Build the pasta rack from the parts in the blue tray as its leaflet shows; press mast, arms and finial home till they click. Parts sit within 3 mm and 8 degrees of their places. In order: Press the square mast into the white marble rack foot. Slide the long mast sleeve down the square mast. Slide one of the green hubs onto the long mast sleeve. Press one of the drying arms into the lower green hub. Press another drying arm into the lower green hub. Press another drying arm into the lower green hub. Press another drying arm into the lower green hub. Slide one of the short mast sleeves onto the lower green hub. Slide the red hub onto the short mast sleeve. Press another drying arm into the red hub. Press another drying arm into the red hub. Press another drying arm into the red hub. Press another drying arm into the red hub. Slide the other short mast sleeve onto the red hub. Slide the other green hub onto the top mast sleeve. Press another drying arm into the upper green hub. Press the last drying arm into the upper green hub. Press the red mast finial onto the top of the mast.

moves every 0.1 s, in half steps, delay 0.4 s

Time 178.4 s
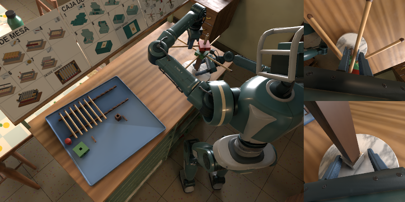C557 R585765485415553494493500600067e691729445 L565713482500600500491500600022e519671426

L438492453501536494500
L428516433500550490500
L419534417498560489500
L413540413498560491500
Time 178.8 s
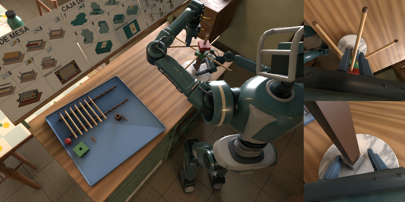C557 R585765485415553494493500600067e691729445 L560707481501600500496500600022e517669424

L409544415497552495500
L404548418498540498500
L399550423500526500500
L396552428499516504500
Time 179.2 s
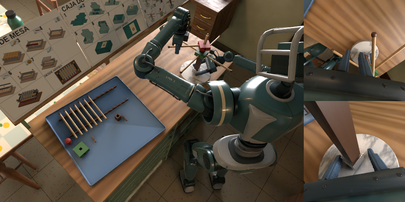C557 R584765485415553494493500600067e691729445 L545709465507600500532498595022e505673408

L395552432501510506500
L397554433501508506500
L395554432503508507500
L395552434503510507500
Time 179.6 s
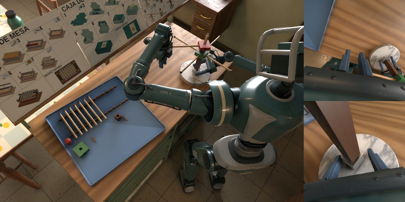C557 R585765485415553494493500600067e691729445 L525719448507600498554497584022e496679384

Re496504497 L393550434501510504500e514506417
L393550434501510504500
L395550434502512502500
L393550434500514502500
